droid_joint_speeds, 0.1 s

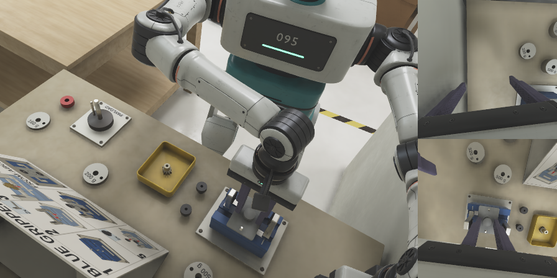R joints 103 0 -94 68 -76 91 -102, 485 49 87, 0 0 -100, -18 -98 0, 36. L joints 85 15 -46 42 53 -113 17, 626 241 99, 0 0 -100, 0 -100 0, 128. Torso joints 239. Camera 811 6 702, -60 -13 -79, -34 93 10

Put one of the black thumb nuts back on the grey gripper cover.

[0.25, -0.03, 0.17, -0.18, 0.15, 0.29, -0.09, 0.67, 0.00, 0.01, 0.00, 0.02, 0.00, -0.01, 0.01, 0.00, 0.000]
